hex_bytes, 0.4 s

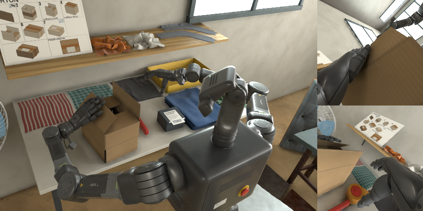R 42 730 1128, -48 88 5, -82 -47 34, 96, tips 14 -12 123, 21 106 124, 4 106 126, -12 107 122, -28 104 102. L -204 835 974, 60 50 62, -35 87 -36, 29, tips 56 -104 74, 27 -142 99, 5 -153 102, -18 -145 98, -40 -123 85. Base. Camera 1805, 6 60 80, 99 -10 0

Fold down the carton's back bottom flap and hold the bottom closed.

87D8B89656828DD647000800800800800800800800800800800800800800800800800800800800800800B4380080080080A7D37CB800800800800800800800800800800800800
